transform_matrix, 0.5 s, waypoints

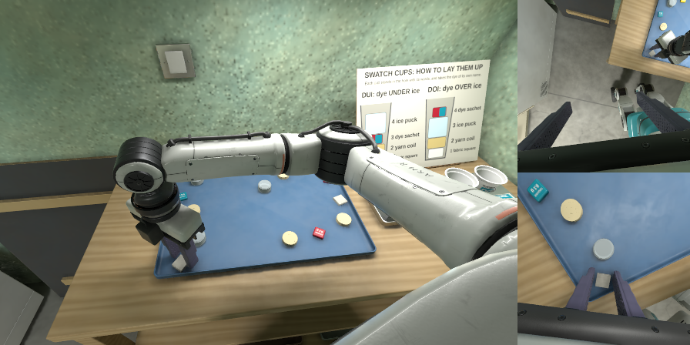R 433 -12 20, 0 -1 -100, -84 -54 0, 36. L 342 278 426, 0 0 -100, 0 -100 0, 128. Base. Head -28 43. Camera 143 -39 491, 65 -34 -68, -47 -88 0
right matrix: 0.536 -0.844 0.001 0.433 -0.844 -0.536 -0.006 -0.012 0.005 0.002 -1.000 0.020; gripper: 0.036
left matrix: 1.000 0.002 0.001 0.342 0.002 -1.000 -0.001 0.278 0.001 0.001 -1.000 0.426; gripper: 0.128
base: 0.000 0.000 0.000
head: -0.489 0.751

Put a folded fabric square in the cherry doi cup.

right matrix: 0.537 -0.844 0.001 0.433 -0.844 -0.537 -0.005 -0.012 0.005 0.002 -1.000 0.027; gripper: 0.023
head: -0.488 0.751
